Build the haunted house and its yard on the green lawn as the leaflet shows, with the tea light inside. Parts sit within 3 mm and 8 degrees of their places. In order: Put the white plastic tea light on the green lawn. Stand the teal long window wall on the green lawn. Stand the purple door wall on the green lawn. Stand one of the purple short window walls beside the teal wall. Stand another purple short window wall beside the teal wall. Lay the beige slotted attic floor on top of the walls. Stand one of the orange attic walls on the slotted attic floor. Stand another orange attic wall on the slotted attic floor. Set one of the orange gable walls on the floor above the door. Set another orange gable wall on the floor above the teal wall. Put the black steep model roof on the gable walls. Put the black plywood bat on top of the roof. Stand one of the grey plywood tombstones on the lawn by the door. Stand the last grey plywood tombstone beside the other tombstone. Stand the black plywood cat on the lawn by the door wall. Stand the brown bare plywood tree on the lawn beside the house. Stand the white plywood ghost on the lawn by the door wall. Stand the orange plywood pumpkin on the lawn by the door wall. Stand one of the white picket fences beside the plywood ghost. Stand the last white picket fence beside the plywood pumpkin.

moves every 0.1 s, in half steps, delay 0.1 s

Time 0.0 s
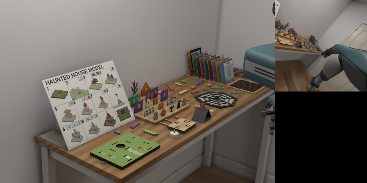C521 R624652592500588547509454588096t515488623i521606624m504606625e629556605

hold
B500500502
B502500506
B504500511
B506500518
B507500524
B509500530
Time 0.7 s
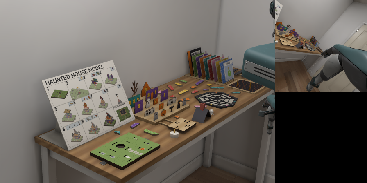C521 R621652593498588547507454588096t515488623i521606624m504606625e626556606

B511500535
B514500541
B515501547
R497500500 B517501552
B518501556
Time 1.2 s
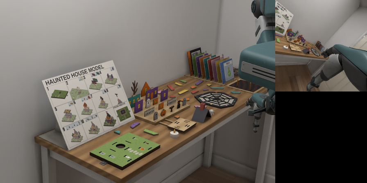C521 R607652596492588546495454588096t515488623i521606624m504606625e610556610

B519501559
B520501565
B522501569
B524502573
B525502577
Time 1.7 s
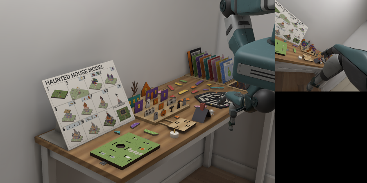C521 R582652597482588543476454585096t515488623i521606624m504606625e582556611

B526502579
B526502581
B527502585
B528502587
B529503588
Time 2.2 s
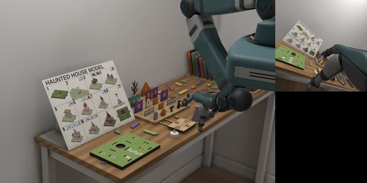C521 R551652590471588536452454575096t515488623i521606624m504606625e547556603

B529503589
B529503589
B529503589
B529503589
B529503589
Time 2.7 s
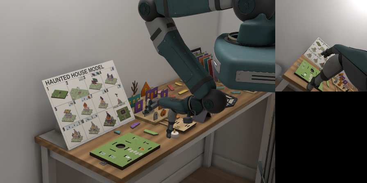C521 R520652572461588525431454556096t515488623i521606624m504606625e512556583

B528503588
B528503588
R500500498 B528503585
B527503583
B526503581
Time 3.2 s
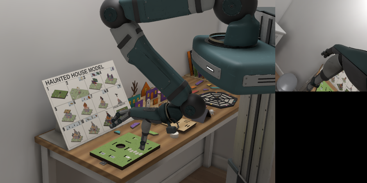C521 R496652545455588511417454531096t515488623i521606624m504606625e485556553

R500500500500500500500 B525503578
B525503575
B524502572
B522502568
B521502565
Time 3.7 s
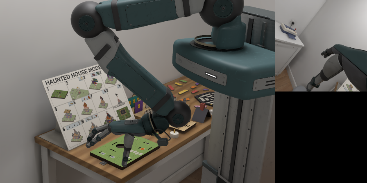C521 R483652515453588498412454506096t515488623i521606624m504606625e471556520

B519502562
B518502556
B516502552
B515502546
B513502541
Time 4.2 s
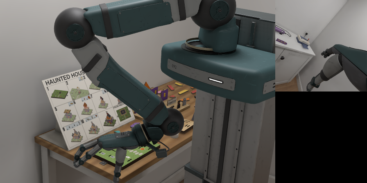C521 R479652492455588488412454487096t515488623i521606624m504606625e466556493

B511502536
B509502530
B508502525
B506501520
B504501513
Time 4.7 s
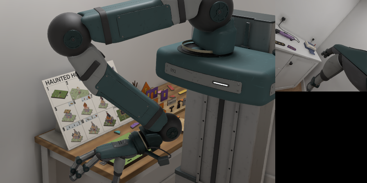C521 R480652478457588483415454477096t515488623i521606624m504606625e466556478

R500500503 B502501508
B499501505
B493501503
R500498500500500500500 B485501503
R501498502 B478501506
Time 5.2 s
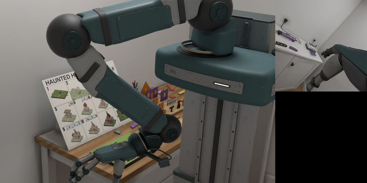C521 R480652476457589482415454475096t515488623i521606624m504606625e466556476

B471501511
B464500513
B457500514
B451500513
B445499512
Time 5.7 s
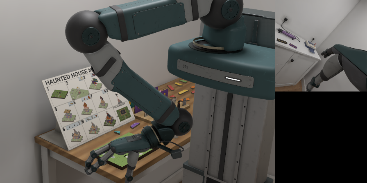C521 R490652489457589483415454476096t515488623i521606624m504606625e476556489

B440499513
B436498512
B432498511
B428498510
B426498508
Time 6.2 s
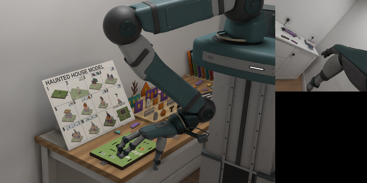C521 R510652512457589482415454474096t515488623i521606624m504606625e496556511

B424497507
B424497506
B424498503
B424498501
B425498501
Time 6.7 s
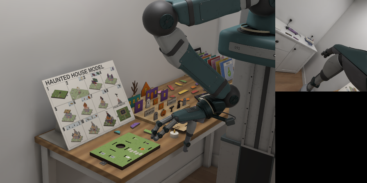C521 R534652541458588481416454472096t515488623i521606624m504606625e521556540

B427498501
B431499499
B435499500
B439499500
B444499501
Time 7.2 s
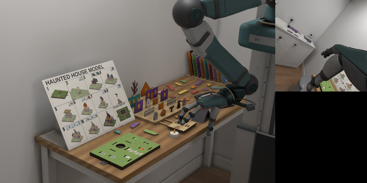C521 R557652570458588480416454471096t515488623i521606624m504606625e543556569

B450499500
B456499500
B462499500
B469499499
B476499498
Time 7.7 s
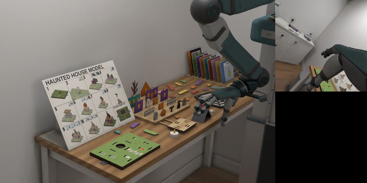C521 R572652590458588480417454470096t515488623i521606624m504606625e558556588

B484499497
B492499498
hold
hold
hold
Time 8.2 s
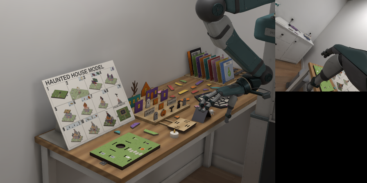C521 R576652596458588480416454471096t515488623i521606624m504606625e562556595

hold
hold
hold
hold
hold
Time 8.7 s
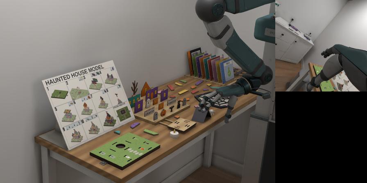C521 R576652596458588480416454471096t515488623i521606624m504606625e562556595

B500500500
E492499
E472495
E443489
E410483
E380477
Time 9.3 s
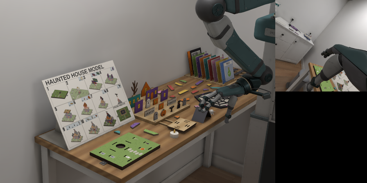C521 R576652596458588480416454470096t515488623i521606624m504606625e562556595

E357473
E342470
E337469
E342470
E358473
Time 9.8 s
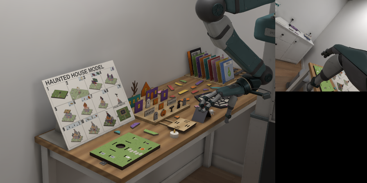C521 R576652596458589480416454471096t515488623i521606624m504606625e562556595

E381478
E412484
E447490
hold
hold
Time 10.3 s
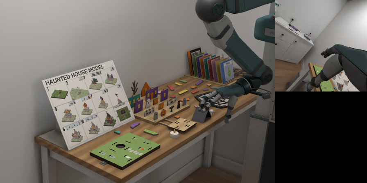C521 R576652596458588480416454471096t515488623i521606624m504606625e562556595

hold
hold
hold
hold
R493490517501508497500t500505501i500495501m500494500
R483478535503516492500t500512501i500488501m500488500
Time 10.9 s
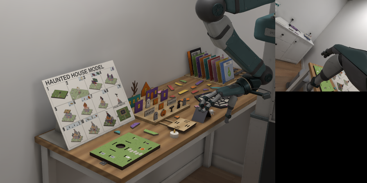C521 R576652596458589480416454471096t515488623i521605624m504606625e562556595

R475468550504522489500t500512501i500486501m500488500
R480476538503516492500t500512500i500489500m500488500
R491488518t500512500i500489500m500488500
Rt500512500i500489500m500488500
Rt500505500i500498500m500499500
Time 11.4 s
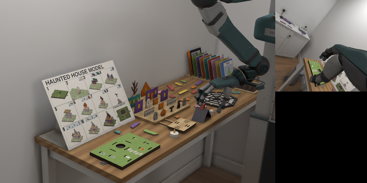C521 R572647604461591487411459480063t515507624i521585626m504586625e558546604

Rt501518498i500490499m500495499
Rt500503500i500497500m500498500
Rt501518497i500486498m500490499
R488504497502500499500t499495500i500502500m500498500
R467510496501502497500
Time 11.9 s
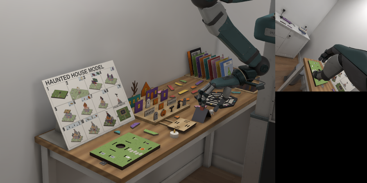C521 R572647604461591487411459480036t516524623i521573625m504578625e558546605

R438508501503506492500
R413498508505510487500
R405482523506514484500
R409468541505518482500
R421458558503520483500
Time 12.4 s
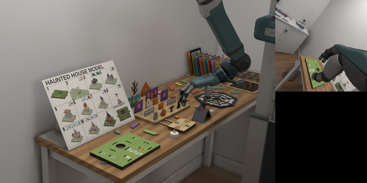C521 R553646607469595492406469486049t514515624i521579625m504579625e557529610

R436450570503522483500
R449446580504522485500
R462444587502524486500
R476444589500524487500
R487444593500524487500
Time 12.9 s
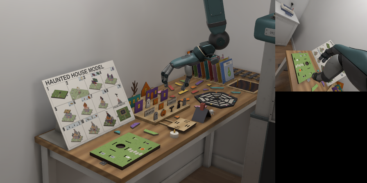C521 R540633626482598499402482505049t514515624i521579625m504579625e565501627

R496444595500524487500
R505444595500526487500
R513446593498526487500
R522446593498526487500
R526452583499522489500
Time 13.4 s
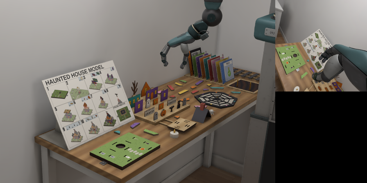C521 R541619649493600500404494527049t514515624i521579625m504579625e581482641

R526460568498518492500
R521472548499514494500
R515484533500508496500
R509492520501504497500
hold
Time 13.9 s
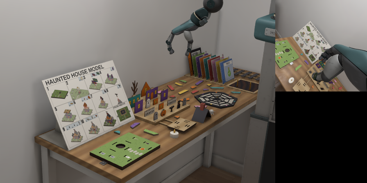C521 R546611662499600500408500539049t514515624i521579625m504579625e593473646

hold
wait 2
R500502500
R500508500e500508500
R500516500e502516499
R500524500e502524499
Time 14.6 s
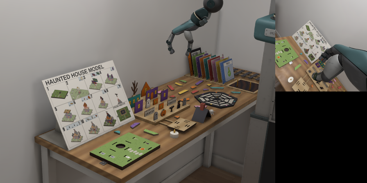C521 R546612662500600500408500540049t514515624i521579625m504579625e594474646

R500532500e502532499
R500540500e502540499
R500546500e500546500
R500552500e493550503
R500554500e489552505
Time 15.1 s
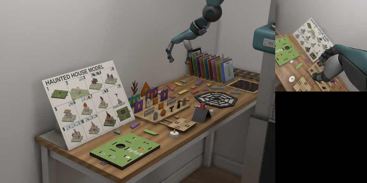C521 R546622662500600500408500540049t514515624i521579625m504579625e594483646

R500548500e495548503
R500542500e500542500
R500542500e500542500
R500544500e498544501
R500544500e500542500
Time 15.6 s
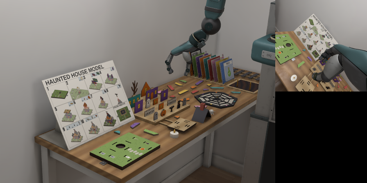C521 R546634662500600500408500540049t514515624i521579625m504579625e592495647

R500544500e500544500
R500542500e502542499
R500544500e500544500
R500542500e502542499
R500542500e504542498
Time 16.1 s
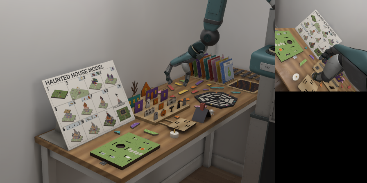C521 R546646662500600500408500540049t514515624i521579625m504579625e592506647

R500542500e502544499
R500544500e502544499
R500544500e500544500
R500546500e498546501
R500544500e500544500
